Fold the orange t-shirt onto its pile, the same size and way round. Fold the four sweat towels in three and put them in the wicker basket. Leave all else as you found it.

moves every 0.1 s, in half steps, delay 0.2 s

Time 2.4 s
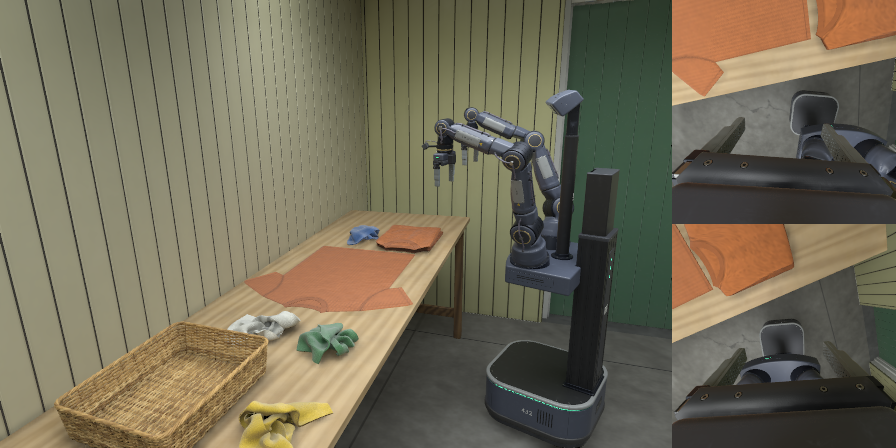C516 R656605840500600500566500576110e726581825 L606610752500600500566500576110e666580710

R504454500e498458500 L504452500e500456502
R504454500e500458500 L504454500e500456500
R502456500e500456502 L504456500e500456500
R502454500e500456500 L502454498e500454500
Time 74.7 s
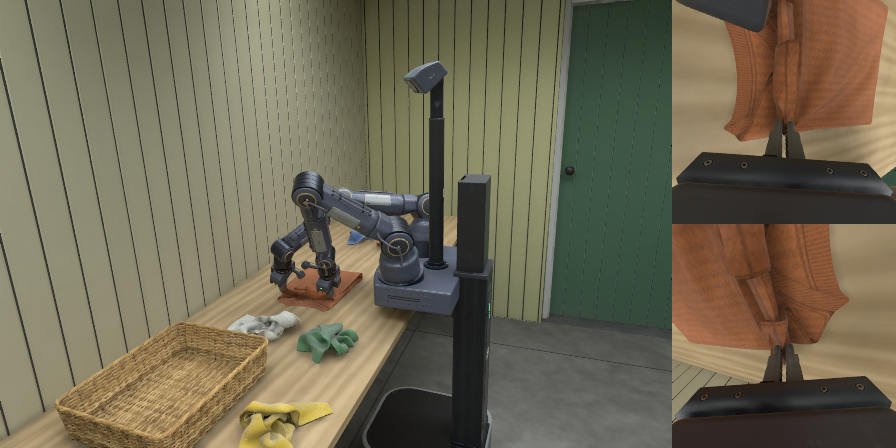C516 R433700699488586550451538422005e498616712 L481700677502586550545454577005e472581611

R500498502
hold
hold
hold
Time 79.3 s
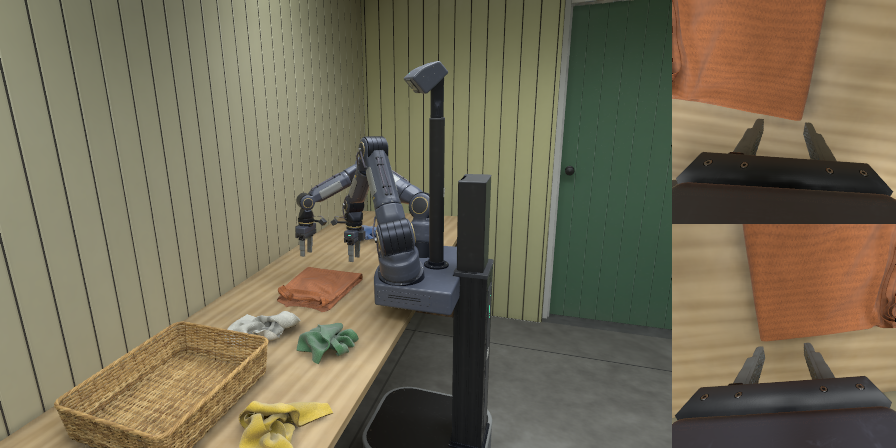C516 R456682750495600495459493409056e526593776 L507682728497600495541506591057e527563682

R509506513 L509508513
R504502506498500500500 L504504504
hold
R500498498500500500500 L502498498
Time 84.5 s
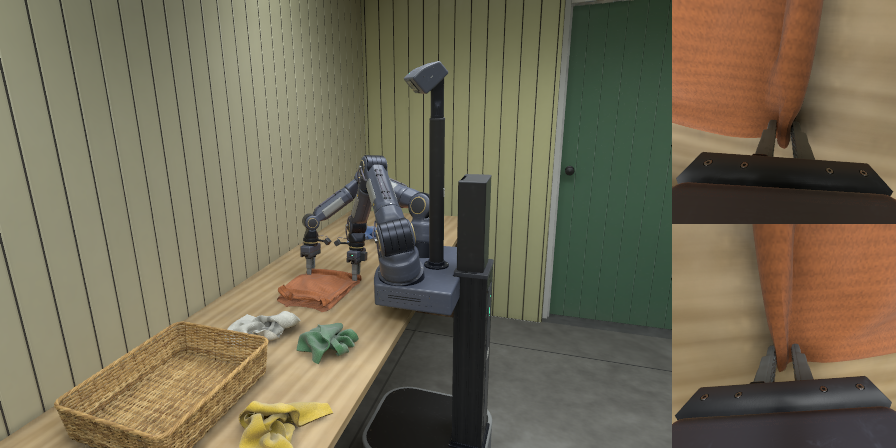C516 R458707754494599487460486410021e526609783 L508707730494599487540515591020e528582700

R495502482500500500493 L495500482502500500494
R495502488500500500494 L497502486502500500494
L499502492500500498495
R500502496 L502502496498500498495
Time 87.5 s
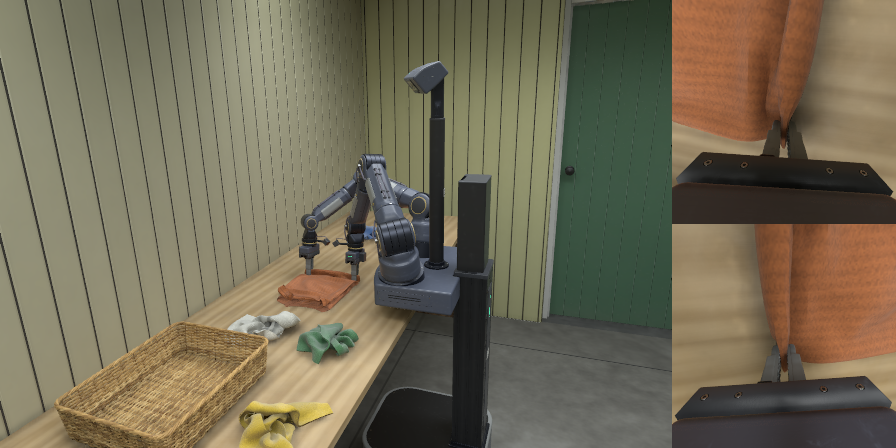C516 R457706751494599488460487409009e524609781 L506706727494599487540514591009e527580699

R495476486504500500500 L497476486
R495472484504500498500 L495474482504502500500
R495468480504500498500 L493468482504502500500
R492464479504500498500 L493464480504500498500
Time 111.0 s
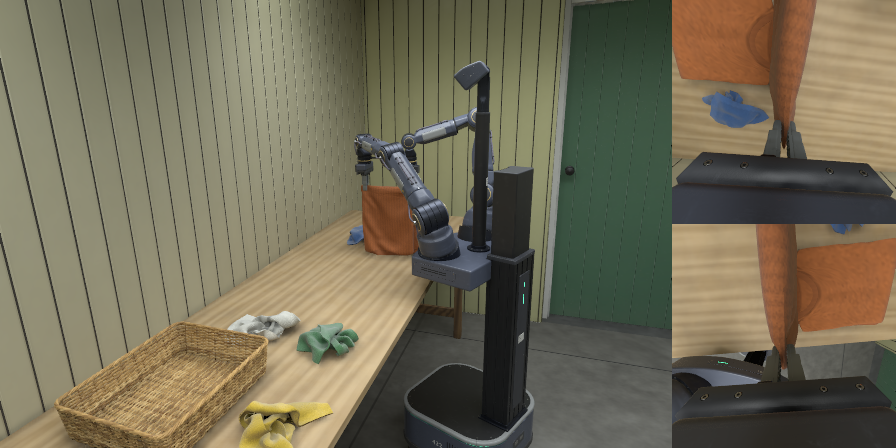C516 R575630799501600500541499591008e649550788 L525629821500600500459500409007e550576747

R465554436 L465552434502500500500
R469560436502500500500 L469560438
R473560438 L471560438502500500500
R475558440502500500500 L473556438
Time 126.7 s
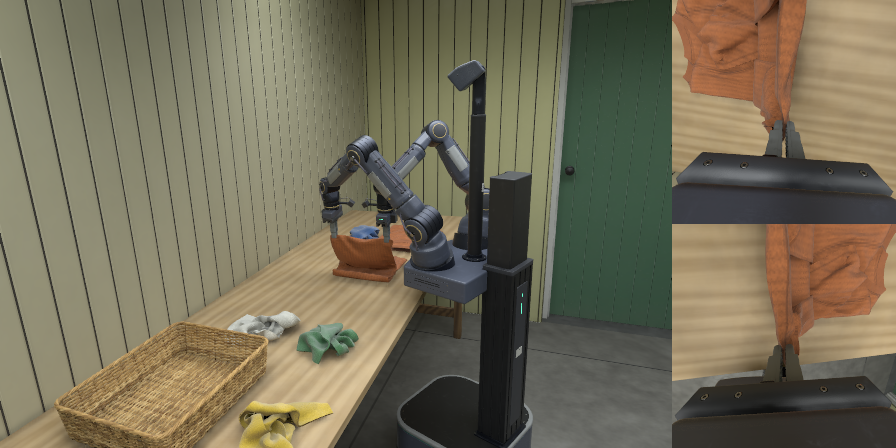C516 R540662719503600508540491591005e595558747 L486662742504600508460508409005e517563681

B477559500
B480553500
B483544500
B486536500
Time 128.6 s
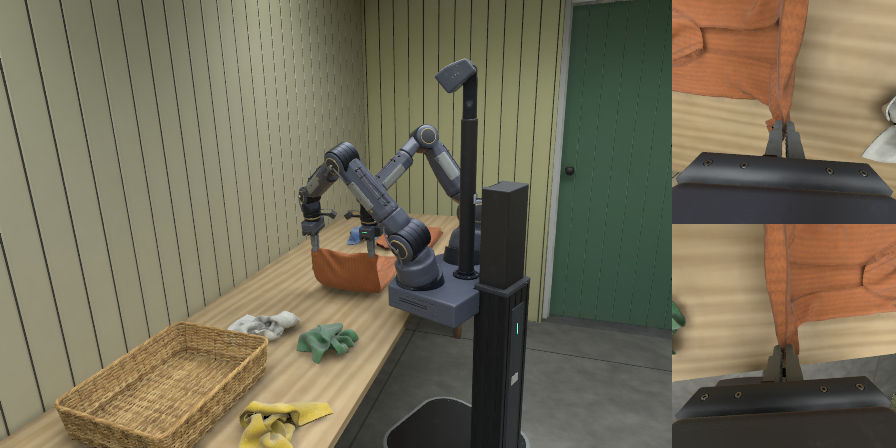C516 R522663681504600508540491591005e576558706 L469663704504600508460508409005e499563641

R484550453506496498500 L484548453510494497500
R482554449506496498500 L482552449510494497500
R482554447506498500500 L482554449512494497500
R482554449506498500500 L482554449512492497500
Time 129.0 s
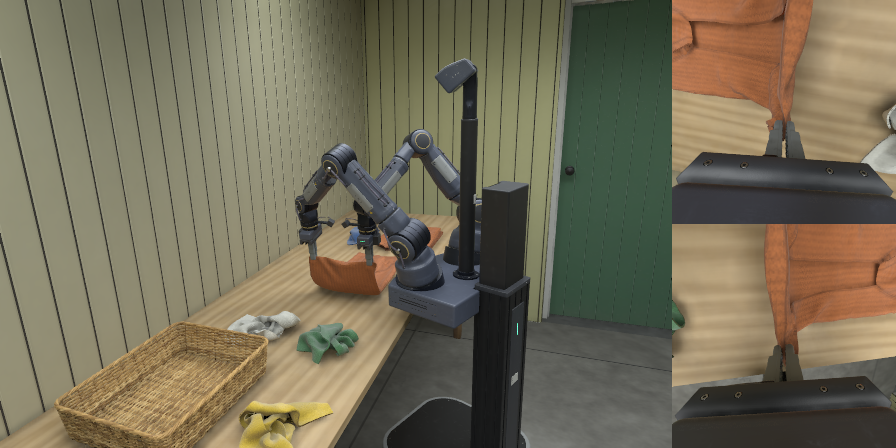C516 R520670674505599511539488591005e569562700 L466670697505599512463513408005e496564636

R482552451506498500500 L482552451510492497500
R482554453506496498500 L482554451510494497500
R481554453506496498500 L481554453510494497500e461538457
R480556451506496498500 L480556451510492497500e458546443
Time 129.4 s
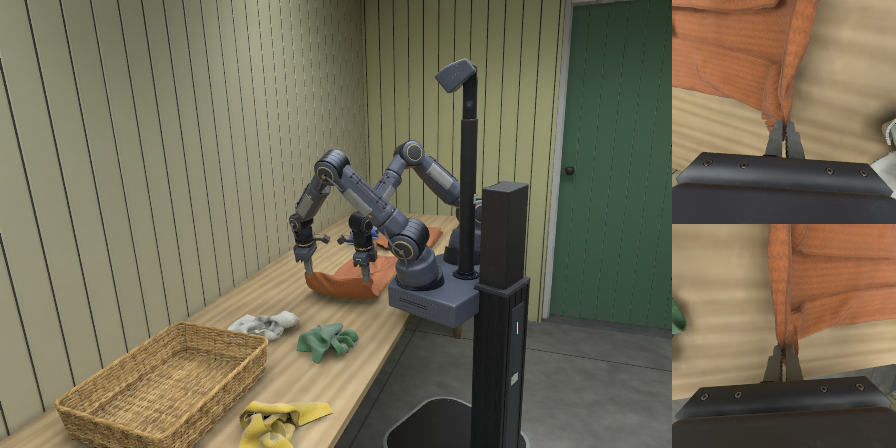C516 R515682663506599515537484591005e559571688 L462682687507598520469521408005e490569630

R480556451506498500500 L481554453510492497500e459552435
R483554455506496500500 L483552455510494497500e463556431
R485546461506496500500 L485544461510494497500e469554436
R490536471 L488534469508494499500e478544447
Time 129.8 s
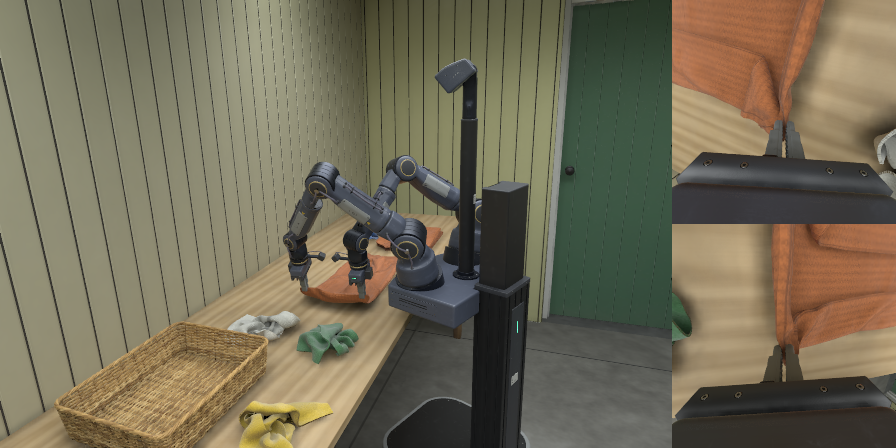C516 R511693653508598520535479591005e552583678 L457694677508596527474529408005e482577619

R495524480502500500500 L492524479e485532465
R497510490 L497510490502498500500e493518482
L502502498
R502498500500498500500
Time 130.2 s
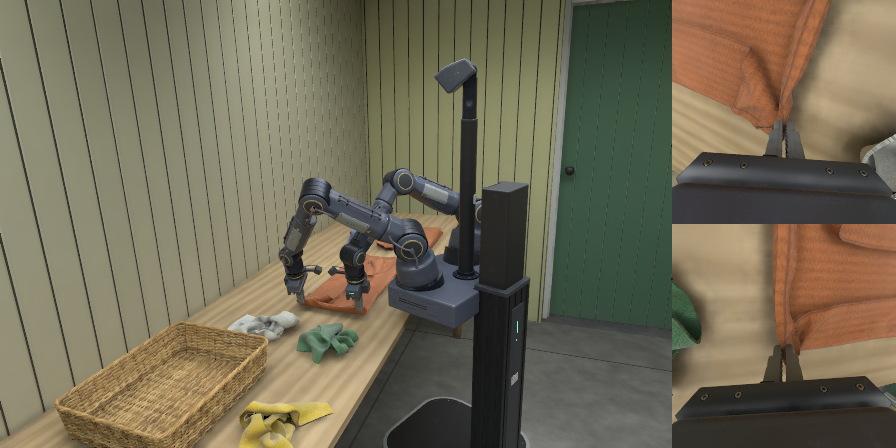C516 R508701647508597523533476591005e548592670 L454701670508594533477534409005e477586608

hold
hold
hold
R502500500490500503540 L502500502486502503540
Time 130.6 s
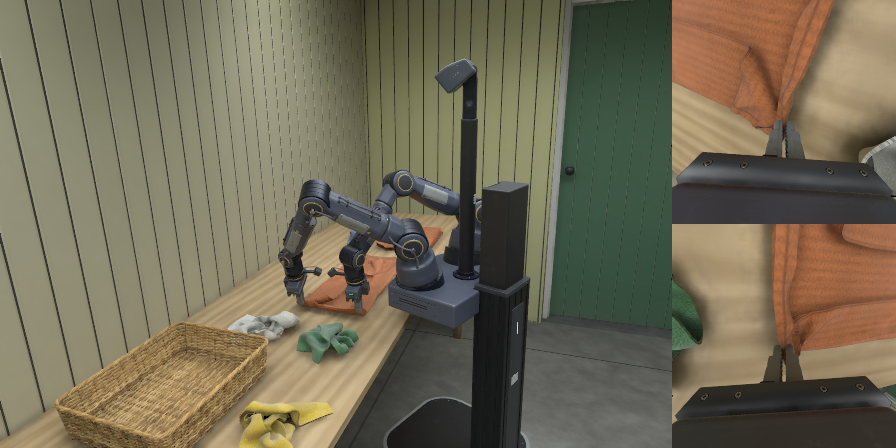C516 R508702647508597523533476591005e548592670 L454702670508594533478534409005e477587608

R502502502482502505540 L504502504474504506540
R502502504482502507540 L505500508475506508540
R504504502486500505540 L502500504480504505540
R504500498492500503540 L502500500486504505531
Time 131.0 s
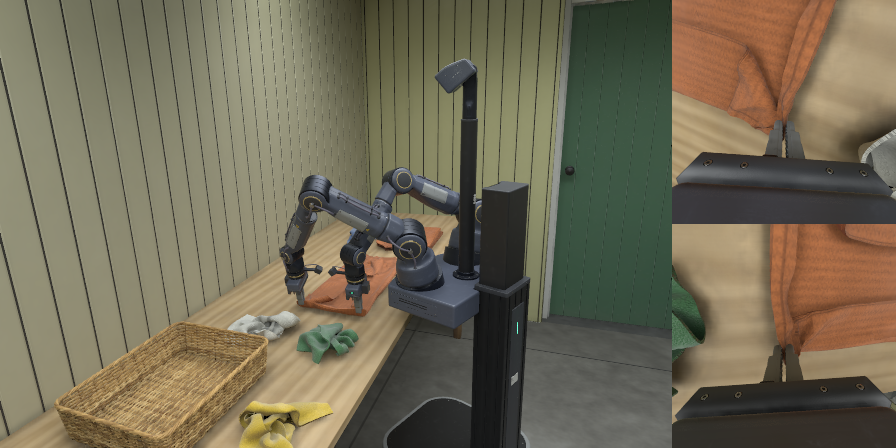C516 R507702647506599515534484593005e548591673 L454702671506597522475523406012e477585614

R502500500498500500531 L502502500486504505500
L504502500486502505500
R502500500 L502500500486502503500
R502498498 L500498494490502503500
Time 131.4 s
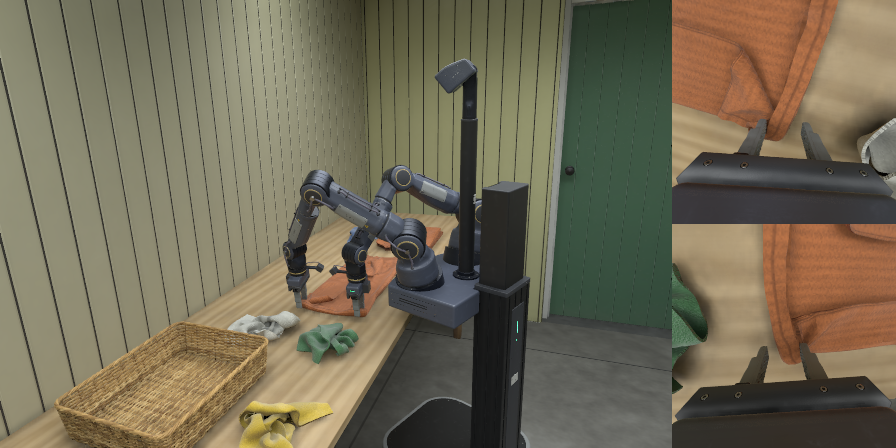C516 R507703647504599511534488593045e548589677 L454703671503599512472512405050e479582623

R502498494 L499498490
L499498490
hold
hold
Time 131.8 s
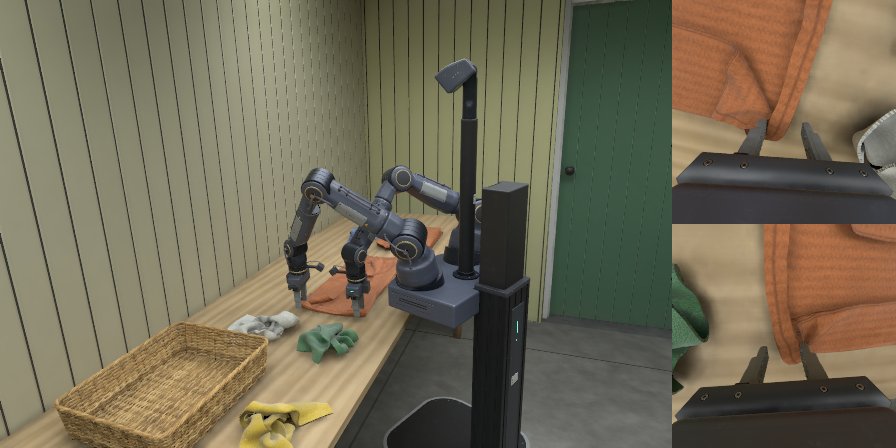C516 R507703646504599511534488593050e548590676 L454703669502600506471506405050e479581627

R502500500498500502500
hold
R502498500500500500500
hold
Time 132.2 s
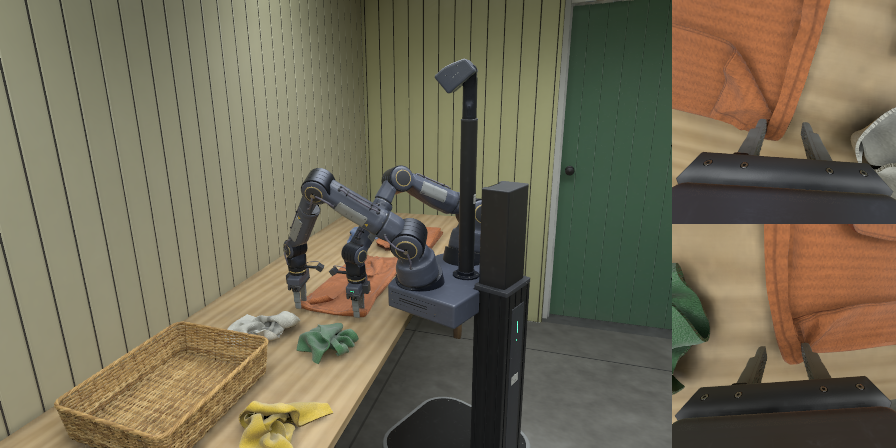C516 R507703646504599510534489593050e548590676 L453703669502600506471506405050e479581627

hold
hold
hold
B499496508
B498487523
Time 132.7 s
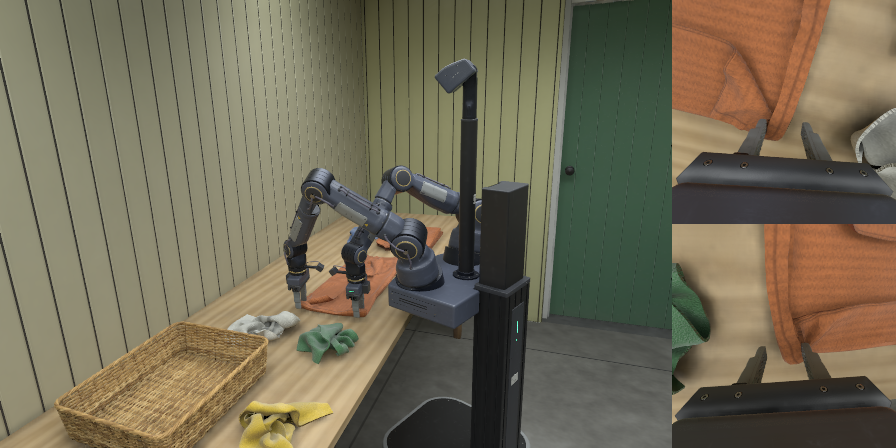C516 R507703646504599511534489593050e548590676 L453703669502600506471506405050e479581627

R504498502 B497477540
B496470554
L504498502 B495464565
B495461571
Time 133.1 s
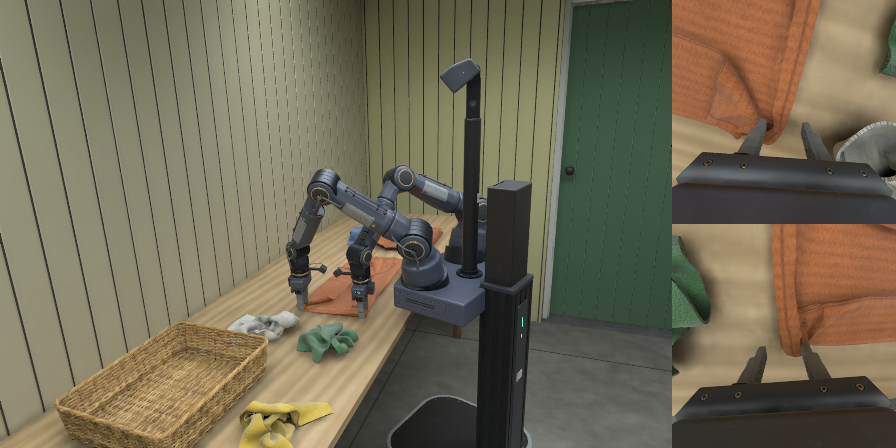C516 R513703643503599511527489596050e550590676 L457703662501600506478506403050e484581623

B495461569
B496464565
B496470554
B497478541
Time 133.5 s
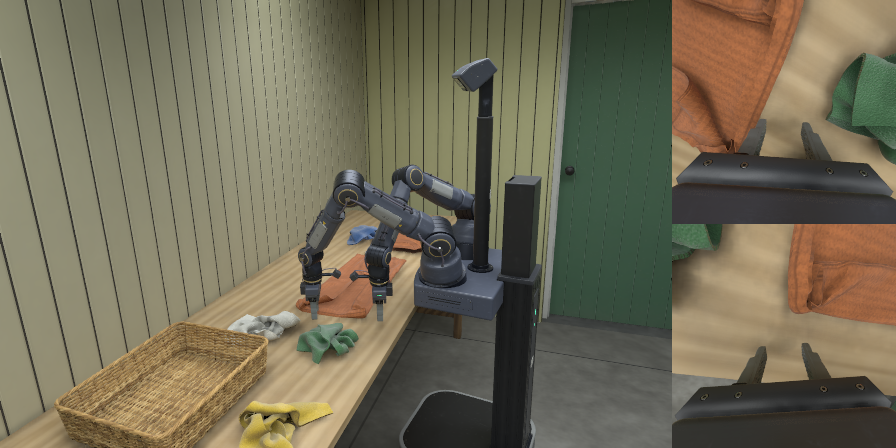C516 R527703637501599511507489599050e557590676 L469703644500600506498506400050e503581612

B498488523
hold
hold
hold
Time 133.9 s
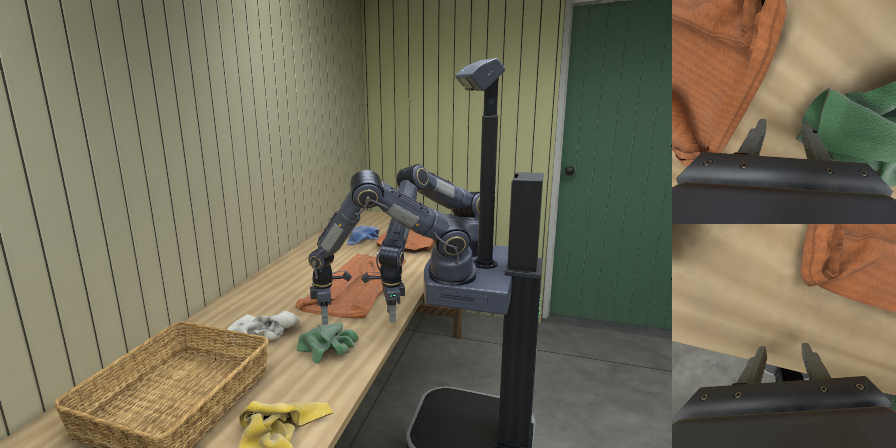C516 R535703635500599511497489599050e561590677 L476703636499600506508506401050e515582606

hold
hold
hold
hold
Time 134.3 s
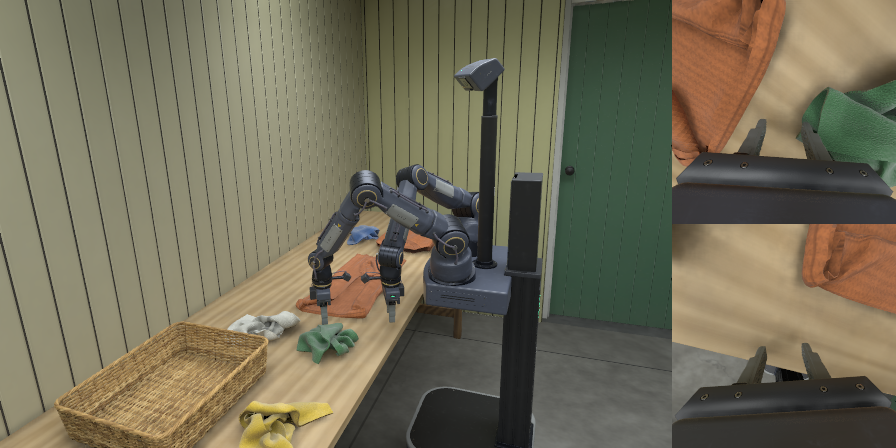C516 R534703634500599511497489599050e561590677 L476703636499600506508506401050e515582606

R502494502500500500486 L502494502500500500486
R502490502 L502490502
R502484502 L502484502498498500500
R504482502498498500500 L502480504
R502478504 L502476504498496500500
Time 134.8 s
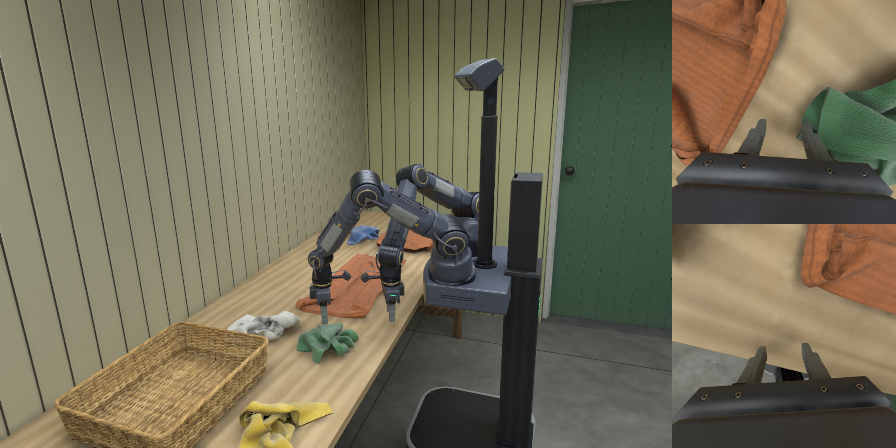C516 R534702634500599511497489599049e561589678 L476702636499600506508506401050e516581606

R502474506 L504472504
R503470510498498500500 L504468504498496500500
R503468510 L502466506498496500500
R501468514498498500500 L502468506498494500500
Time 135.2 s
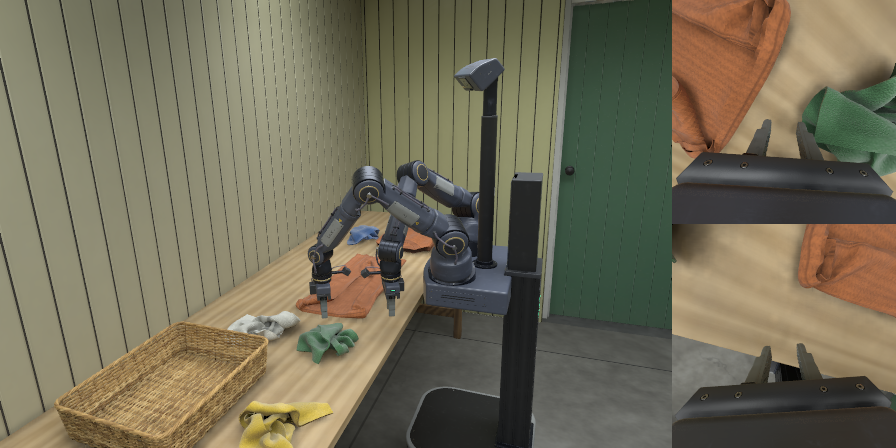C516 R535698635500599511497489599036e562586680 L476698637499600505510505401036e518578607

R501470514498496500500 L504472506498494500500
R503476518498492500500 L506476506498492500500
R501478518498488500500 L505480508500488500500
R502482522498484500500 L505482508500486498500
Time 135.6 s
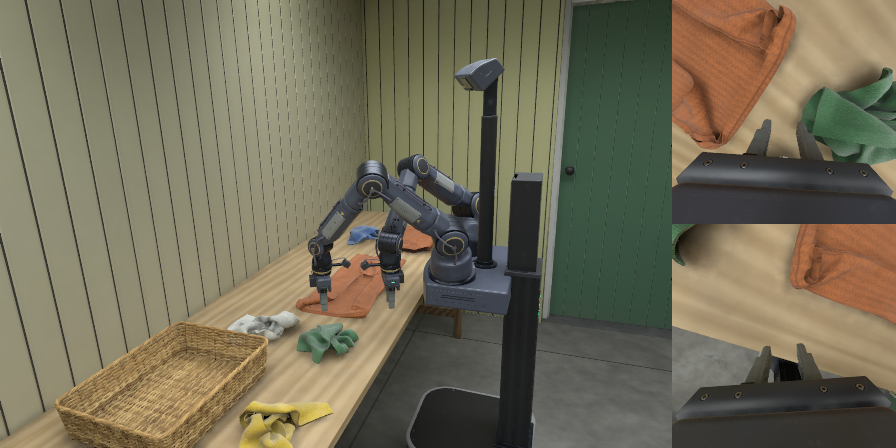C516 R535692638500600509494491599036e563581684 L476692638499600504514504401036e521574608

R502482524498484500500 L507484508500484498500
R502484530500484500500 L507484508498484500500
R502484532500484500500 L509484507498484500500
R501484534500484498500 L509486507500484500500
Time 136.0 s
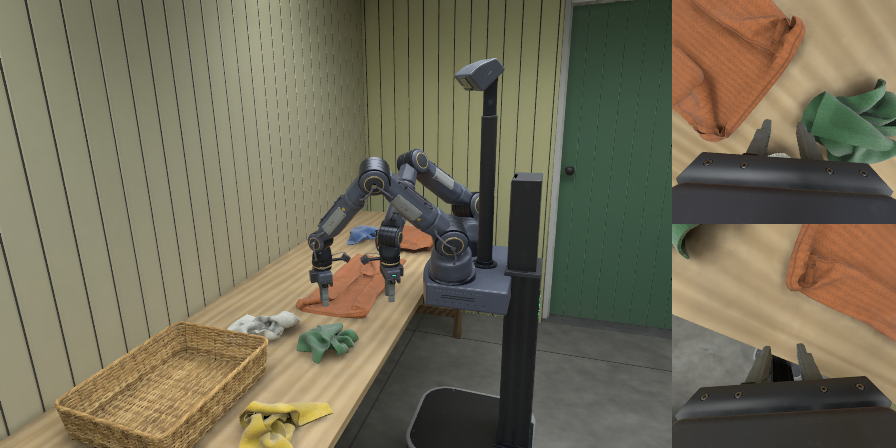C516 R535688642499600507484493599036e563577689 L477688639500600503523503403036e522572609

R501484538500482498500 L509486507500484500500
R501484540498484500500 L507486510500486500500
R501486544498484500500 L509486509500486500500
R500486548500484500500 L509486507500484500500
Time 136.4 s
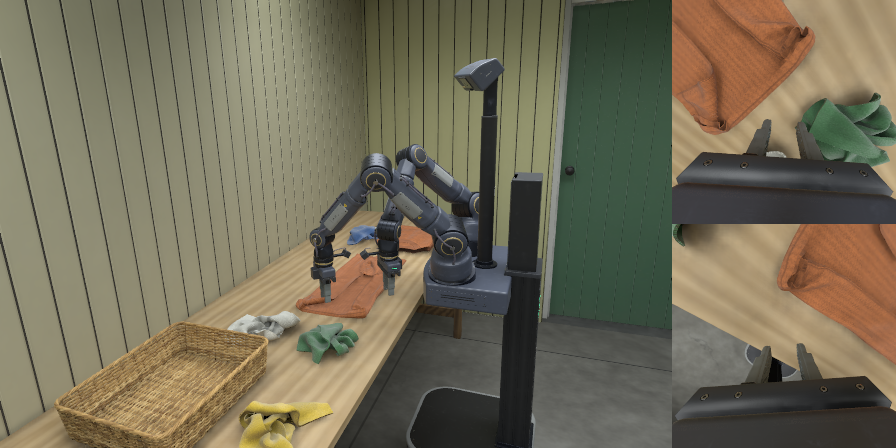C516 R534685649499600507473493596036e563574696 L478686641499600503534503406036e524570610

R500486550500484498500 L509486507500484500500
R500486552500484498500 L511488507498486500500
R500486556498484500500 L511488509498486500500
R500488558498484500500 L511488509500486500500
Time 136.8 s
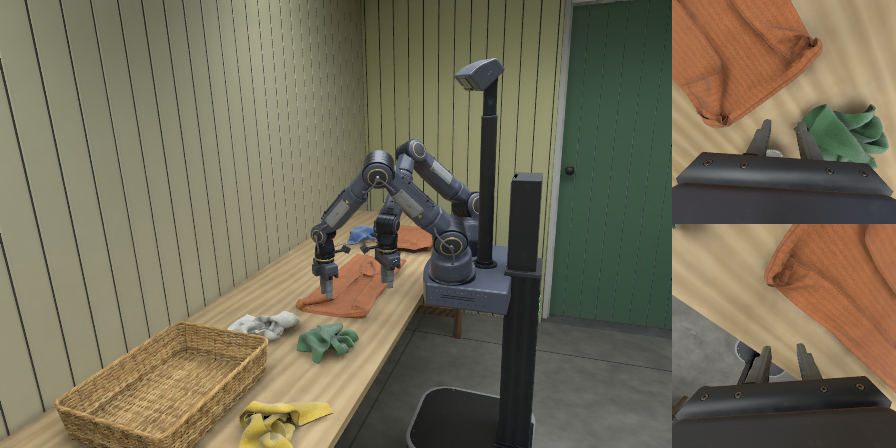C516 R534682658499600506461494592036e564570704 L479683642499600503544503410036e526568611

R499488562500482500500 L511488509500484500500
R499488566500482498500 L513490507500484500500
R499488566500484498500 L513490509500484500500
R497488570500484500500e511494563 L513490507500486500500
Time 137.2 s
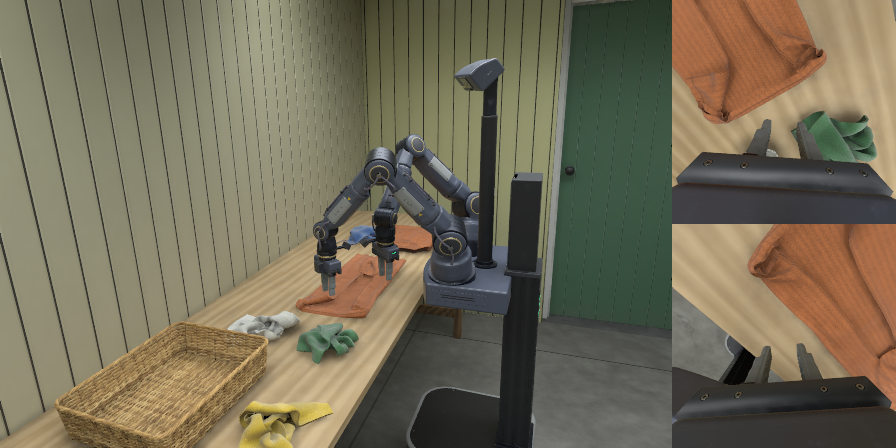C516 R533680670498600505450495587036e566567715 L481681644499600502554502416036e528566613

R497490572500484500500 L513490509498486500500
R498490580498484500500 L513490509498484500500
R500490578498484498500 L513492509500484500500
R498492582500484498500 L515492509500486498500
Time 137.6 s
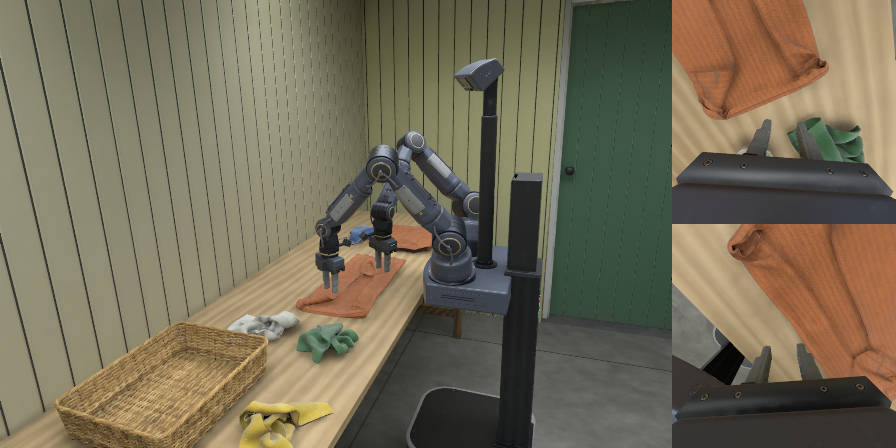C516 R532678685498600504440496580036e568565728 L483679645499600502563502422036e529564614

R498492586500484500500 L515492509500486498500
R497492588500484500500 L515492509500484500500
R497492590500484500500 L517492509500484500500
R497494592500484500500 L515494509500486500500
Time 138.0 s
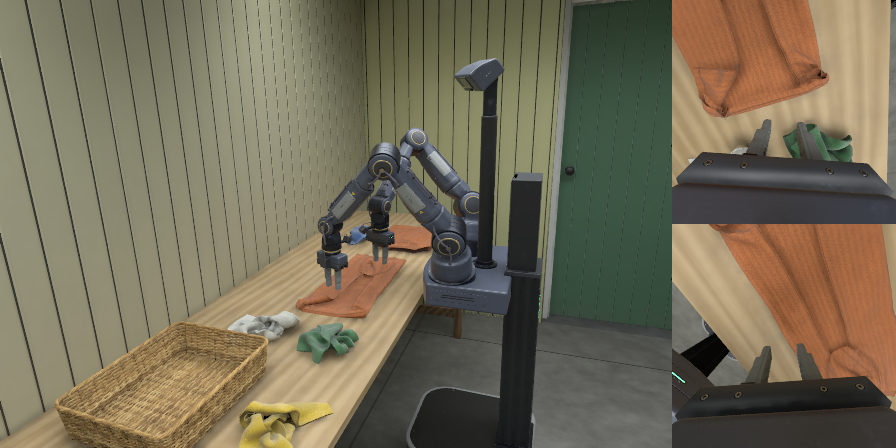C516 R532676701499600503431497573036e574564741 L486678647500600501571501429036e531563616

R497494596498484500500 L515494509500486500500
R497494600498482498500 L517494511498484500500
R497494600500484498500 L517494511498484500500
R495494601500484500500 L517496509500486500500
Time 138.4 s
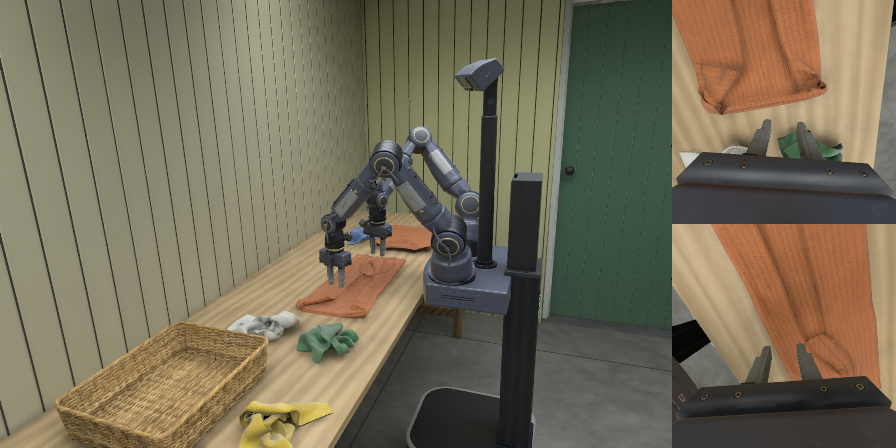C516 R531675721499600502423498564036e581564753 L488677649499600501578501438036e533561617

R495496601500484500500 L517496507500486500500
R497496596500484500500 L517498507500486500500
R497498590500486500500 L515498509500488500500
R496498583500488500500 L515498507500488500500
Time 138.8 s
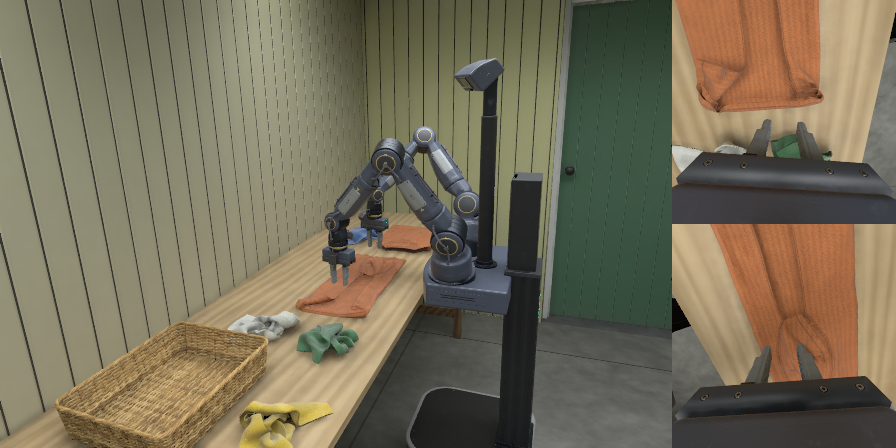C516 R530674742499600500416499555036e588566763 L492676651499600500585501447036e534560618

R495498575500490500500 L515496507500490500500
R497498568500490500500 L512498505500492500500
R498498560500492500500 L510498503500492500500
R500498550500494500500 L508498503500494500500
